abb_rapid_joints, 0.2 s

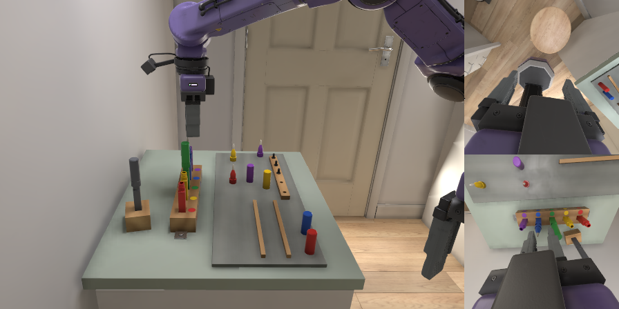R joints 128 9 -54 75 62 -81 169, 478 -585 162, 0 0 -100, 44 90 0, 26. L joints 142 -4 40 91 -5 -69 67, 475 -7 165, 0 0 -100, 0 -100 0, 94. Torso joints 695. Camera 834 57 421, -54 -74 -40, -82 58 3
T_ROB_R: MoveAbsJ [128.1,8.9,-53.8,74.7,61.7,-81.2,169.0], vmax, fine, tool0;
T_ROB_R: g_MoveTo 25.9;
T_ROB_L: MoveAbsJ [142.2,-3.9,39.6,90.8,-5.0,-69.2,66.9], vmax, fine, tool0;
T_ROB_L: g_MoveTo 94.0;
Set_torso [694.5];

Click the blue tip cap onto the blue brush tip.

T_ROB_R: MoveAbsJ [134.6,-2.4,-52.9,91.4,61.9,-76.6,159.0], vmax, fine, tool0;
T_ROB_L: MoveAbsJ [142.3,-3.8,39.6,90.7,-4.9,-69.4,66.9], vmax, fine, tool0;
Set_torso [692.9];
